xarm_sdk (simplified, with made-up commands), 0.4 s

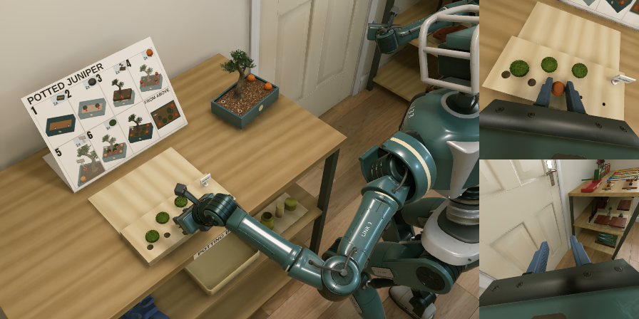R 516 -389 950, 58 -76 -30, -78 -62 4, 42. L 393 630 875, 68 7 -73, 10 -99 -1, 26. Base. Camera -286 1052 1957, 49 -46 -74, -68 -73 0
right.set_servo_cartesian([516.0, -389.4, 949.7, 172.6, -72.7, -44.6])
right.set_gripper_position(322)
left.set_servo_cartesian([392.7, 630.3, 875.4, -179.3, -43.1, 5.2])
left.set_gripper_position(202)
base.move(0.0, 0.0, 0.0)

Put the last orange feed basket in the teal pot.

right.set_servo_cartesian([516.0, -389.6, 949.6, 172.6, -72.6, -44.6])
left.set_servo_cartesian([411.7, 587.5, 925.8, -179.9, -43.4, 6.1])
left.set_gripper_position(178)
base.move(0.0, 0.2, 0.0)
